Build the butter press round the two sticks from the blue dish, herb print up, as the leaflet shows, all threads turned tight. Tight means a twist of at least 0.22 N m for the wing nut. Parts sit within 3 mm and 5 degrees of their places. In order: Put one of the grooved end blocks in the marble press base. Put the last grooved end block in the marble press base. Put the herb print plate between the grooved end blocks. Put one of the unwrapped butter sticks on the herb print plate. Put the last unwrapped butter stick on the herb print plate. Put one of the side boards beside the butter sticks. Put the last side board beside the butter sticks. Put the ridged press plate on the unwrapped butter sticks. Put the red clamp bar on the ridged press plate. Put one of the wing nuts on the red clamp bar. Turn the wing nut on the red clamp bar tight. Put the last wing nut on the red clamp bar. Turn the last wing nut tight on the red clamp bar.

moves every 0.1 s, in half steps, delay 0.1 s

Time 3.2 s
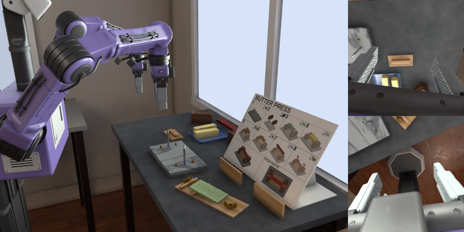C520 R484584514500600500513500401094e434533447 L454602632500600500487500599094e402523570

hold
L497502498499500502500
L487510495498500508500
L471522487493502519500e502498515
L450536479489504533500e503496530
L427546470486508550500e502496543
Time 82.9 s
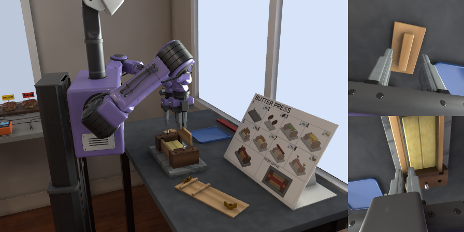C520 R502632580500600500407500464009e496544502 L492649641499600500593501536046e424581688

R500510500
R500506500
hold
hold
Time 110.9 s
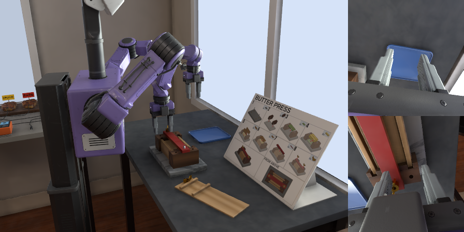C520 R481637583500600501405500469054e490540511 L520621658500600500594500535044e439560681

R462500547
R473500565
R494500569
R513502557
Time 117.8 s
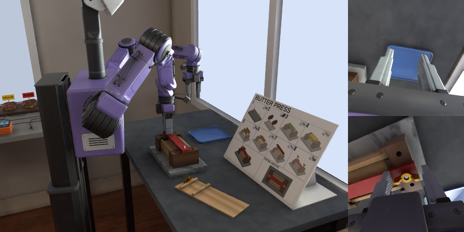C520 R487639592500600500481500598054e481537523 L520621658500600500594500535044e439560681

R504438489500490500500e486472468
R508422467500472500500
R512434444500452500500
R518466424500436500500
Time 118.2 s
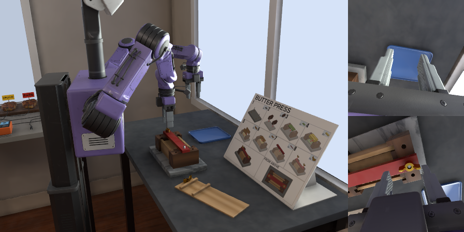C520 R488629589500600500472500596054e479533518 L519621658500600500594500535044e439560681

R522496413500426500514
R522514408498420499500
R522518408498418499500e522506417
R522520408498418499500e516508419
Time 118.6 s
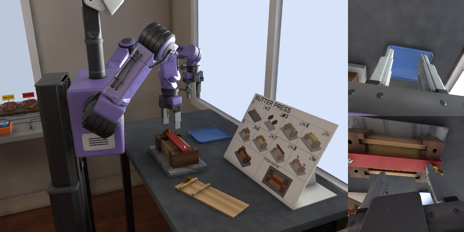C520 R491628575500600500434500575068e483531504 L520621658500600500594500535044e439560681

R523518407499420502500e513510417
R523518407499420502500
R523518407499420502500
R522520408498418499500
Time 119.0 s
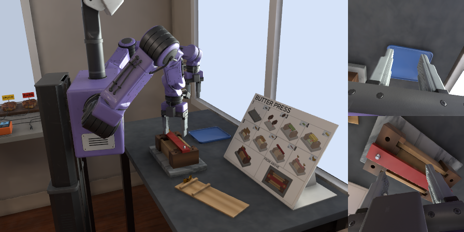C520 R495631559500600500407499537068e486533489 L520621658500600500594500535044e439560681

R521520407498418499500
R521520407498418499500
R523518407498418499500
R523518407498420499500e478520419
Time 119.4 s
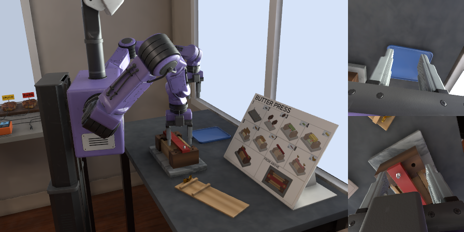C520 R499634543500600500401500489068e486537474 L520621658500600500594500535044e439560681

R522518408500420500500e472520422
R521518410500420500500
R521530419498428499500
R518550436498442499500
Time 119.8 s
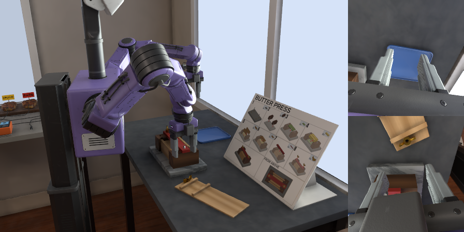C520 R503638528500600501416500445068e482541459 L520621658500600500594500535044e439560681

R512566456498462499500
R506566478
R502550492
R501528498
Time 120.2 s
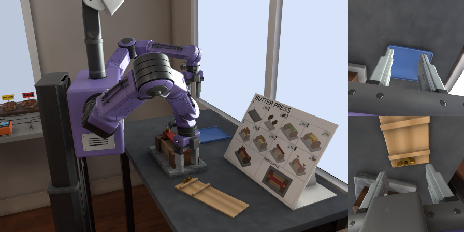C520 R505648521500600500430500429068e482545454 L520621658500600500594500535044e439560681

hold
R500502500500500500500
R500500500
R500500500
R500504500500500500488
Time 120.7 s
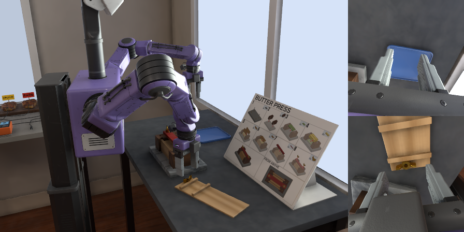C520 R505650521500600500430500428068e484546456 L520621658500600500594500535044e439560681

R500518500
R497536501
R498546499
R500546500
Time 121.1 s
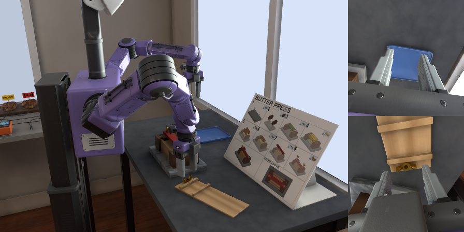C520 R505653521500600500430500428056e486547456 L520621658500600500594500535044e439560681

R500532500
hold
hold
hold
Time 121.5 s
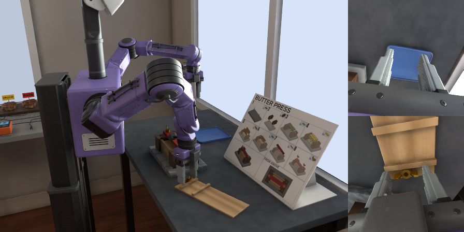C520 R505659521500600500430500428056e489550459 L520621658500600500594500535044e439560681

R500500500500500500460
R500500500500500500460
R500500500500500500460
hold
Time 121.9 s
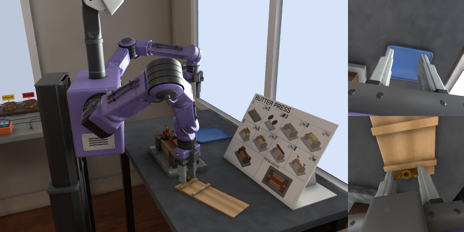C520 R505659521500600500430500428041e489550459 L520621658500600500594500535044e439560681

R500496500
R500474500
R500446507500504500500
R500412528500512500500
R496392554500524500500
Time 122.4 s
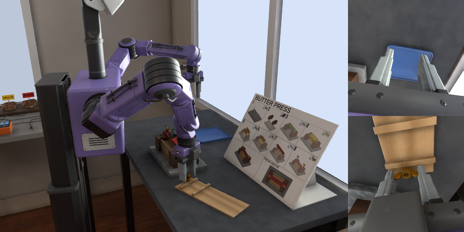C520 R505656521500600500430500429041e487548457 L520621658500600500594500535044e439560681

R494388587500538500500e490452548
R493400613499548502500e506452576
R492416621499550502500
R491436611502546501500
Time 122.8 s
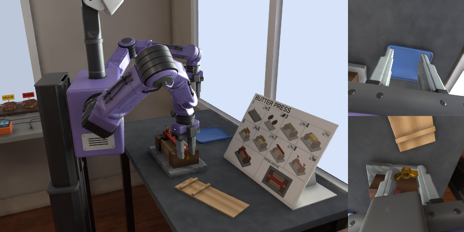C520 R504638533501600500418500443041e485541463 L520621658500600500594500535044e439560681

R492474579502534501500
R495510544
R499524518502508501500
hold
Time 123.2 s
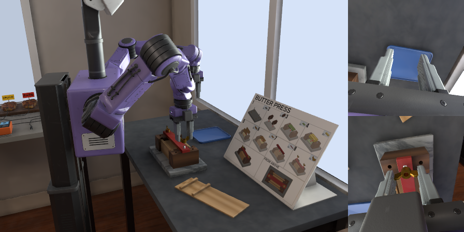C520 R503631548500600499407500462041e488537475 L519621658500600500594500535044e439560681

hold
hold
hold
R500504500
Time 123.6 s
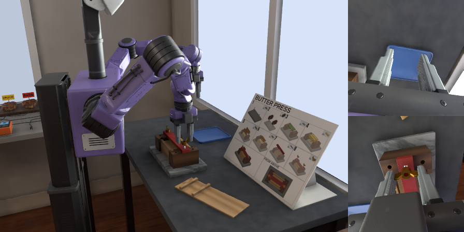C520 R503633549500600500407500463041e489538476 L520621658500600500594500535044e439560681

R502508501
R502510501
R500512500
R498512499
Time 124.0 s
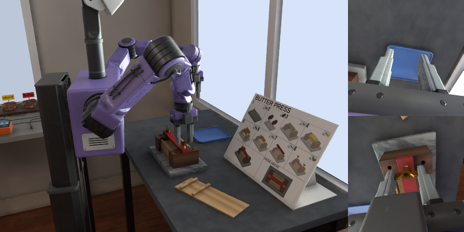C520 R503634549500600500407500463041e489539477 L520621658500600500594500535044e439560681

R498510499
R500506500
R500504500500508500500
R500502500500538500500
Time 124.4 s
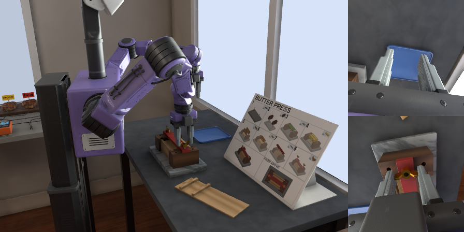C520 R503636549500600500407500463041e490539477 L520621658500600500594500535044e439560681

R500502500500574500500e491488511
R500502500500602500500
R500502500500612500500
R500502500500616500500
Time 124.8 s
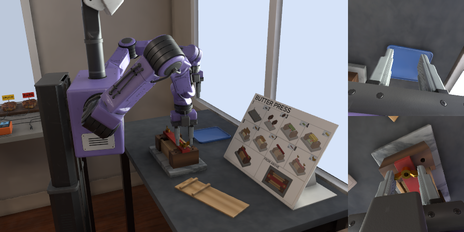C520 R503636549500600500400500496041e489538479 L520621658500600500594500535044e439560681

R500502500500616500500e485482517
R500502500500618500500
R500502500500618500500
R500502500500616500500e480480521
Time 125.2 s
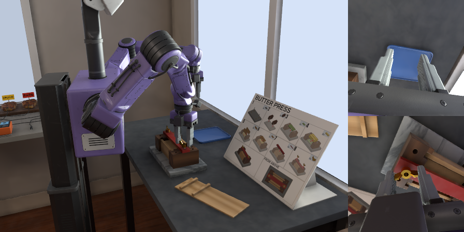C520 R503636549500600500419500559041e487535481 L520621658500600500594500535044e439560681

R500502500500610500500
R500502500500578500500
R500502500500544500500
hold
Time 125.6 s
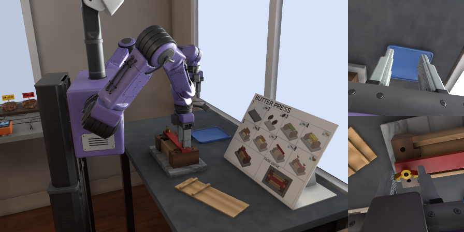C520 R503636549500600500469500595041e484532484 L520621658500600500594500535044e439560681

hold
hold
hold
R500500500
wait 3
R500500500500500500513
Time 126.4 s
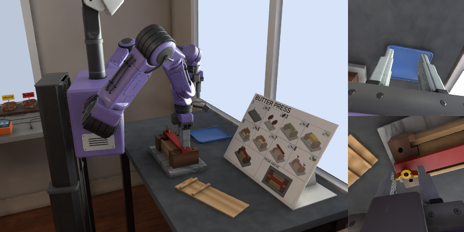C520 R503636549500600500476500597041e483531484 L520621658500600500594500535044e439560681

hold
hold
hold
R492500498
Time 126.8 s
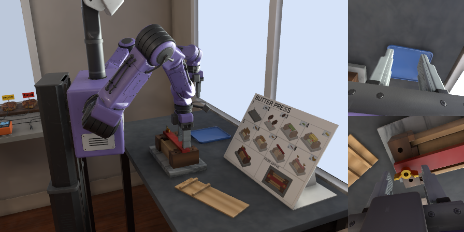C520 R503636549500600500476500597054e483531484 L520621658500600500594500535044e439560681

R474500496
R457502502
R449500519
R455500536
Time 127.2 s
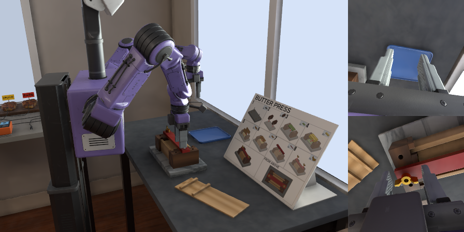C520 R499636549500600500476500597054e482531484 L520621658500600500594500535044e439560681

R472500546
R493502550
R519502546
R539500540
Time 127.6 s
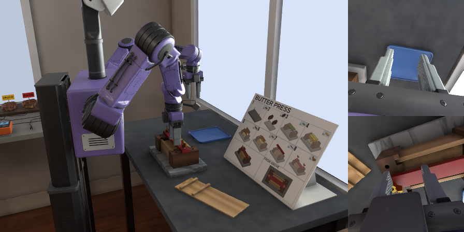C520 R495636556500600500476500597054e483530490 L520621658500600500594500535044e439560681

R556500527
R568500515e519516511
R562502493e513510498
R547500477
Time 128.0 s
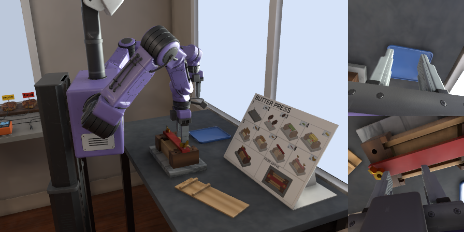C520 R504636561500600500476500597054e486533494 L520621658500600500594500535044e439560681

R518500462
R491500457
R465500458
R442502468
